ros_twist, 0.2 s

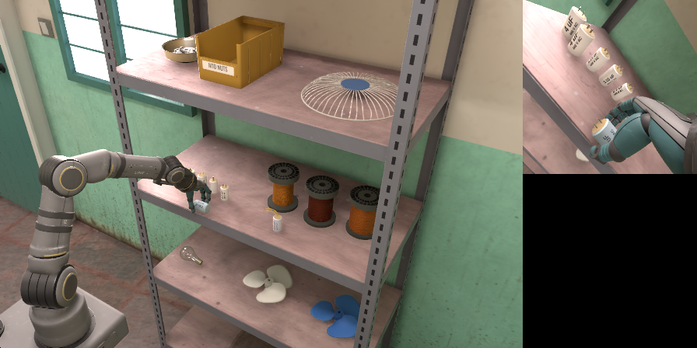R 573 -38 18, -3 -8 -100, 100 2 -3, 44, tips 13 10 105, 18 67 106, 3 67 106. Camera -337 -843 937, 71 44 -55, 53 -85 0

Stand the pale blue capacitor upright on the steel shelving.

twist: {linear: {x: 0.002, y: -0.002, z: -0.005}, angular: {x: 0.00, y: 0.00, z: 0.00}}
gripper: {position: 0.024}
thumb: {thumb_x: 0.000, thumb_y: 0.023, thumb_z: 0.000}
index: {index_x: 0.000, index_y: -0.026, index_z: 0.000}
middle: {middle_x: 0.000, middle_y: -0.019, middle_z: 0.001}
